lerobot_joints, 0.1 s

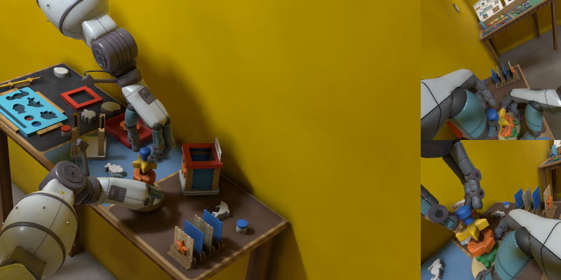R joints 31 24 -65 101 -26 -60 139, 628 73 31, 51 61 -60, 76 -65 0, 49, tips 24 11 154, 23 106 155, 8 54 85. L joints 94 45 -111 106 66 -32 22, 633 79 154, 0 0 -100, -63 78 1, 31, tips 21 -32 153, 33 -84 154, 9 -84 154. Torso joints 562. Base. Camera 205 -1217 1166, 34 74 -58, 93 -35 10
{"right_j1.pos": 31.5, "right_j2.pos": 24.5, "right_j3.pos": -65.0, "right_j4.pos": 100.8, "right_j5.pos": -25.9, "right_j6.pos": -60.1, "right_j7.pos": 139.0, "right_grip.pos": 41, "right_thumb_x.pos": 24.4, "right_thumb_y.pos": 11.0, "right_thumb_z.pos": 153.6, "right_index_x.pos": 23.3, "right_index_y.pos": 105.6, "right_index_z.pos": 154.8, "right_middle_x.pos": 8.4, "right_middle_y.pos": 54.3, "right_middle_z.pos": 85.0, "left_j1.pos": 93.8, "left_j2.pos": 45.3, "left_j3.pos": -111.4, "left_j4.pos": 106.1, "left_j5.pos": 65.6, "left_j6.pos": -32.2, "left_j7.pos": 21.8, "left_grip.pos": 26, "left_thumb_x.pos": 21.2, "left_thumb_y.pos": -32.2, "left_thumb_z.pos": 153.0, "left_index_x.pos": 33.4, "left_index_y.pos": -83.6, "left_index_z.pos": 154.5, "left_middle_x.pos": 8.9, "left_middle_y.pos": -83.6, "left_middle_z.pos": 154.4, "t1.pos": 561.8, "forward.pos": 0.0, "left.pos": 0.0, "turn_left.pos": 0.0}

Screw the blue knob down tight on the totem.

{"right_j1.pos": 31.5, "right_j2.pos": 24.3, "right_j3.pos": -65.1, "right_j4.pos": 100.1, "right_j5.pos": -25.7, "right_j6.pos": -59.9, "right_j7.pos": 139.0, "right_grip.pos": 28, "right_thumb_x.pos": 19.8, "right_thumb_y.pos": 17.0, "right_thumb_z.pos": 153.5, "right_index_x.pos": 22.1, "right_index_y.pos": 99.9, "right_index_z.pos": 154.8, "right_middle_x.pos": 8.3, "right_middle_y.pos": 54.3, "right_middle_z.pos": 84.9, "left_j1.pos": 89.0, "left_j2.pos": 46.2, "left_j3.pos": -105.6, "left_j4.pos": 109.6, "left_j5.pos": 48.5, "left_j6.pos": -41.3, "left_j7.pos": 45.7, "left_grip.pos": 26, "left_thumb_x.pos": 21.1, "left_thumb_y.pos": -32.4, "left_thumb_z.pos": 153.0, "left_index_x.pos": 33.4, "left_index_y.pos": -83.5, "left_index_z.pos": 154.5, "left_middle_x.pos": 8.9, "left_middle_y.pos": -83.6, "left_middle_z.pos": 154.4, "t1.pos": 561.3, "forward.pos": 0.1, "left.pos": 0.0, "turn_left.pos": 0.0}
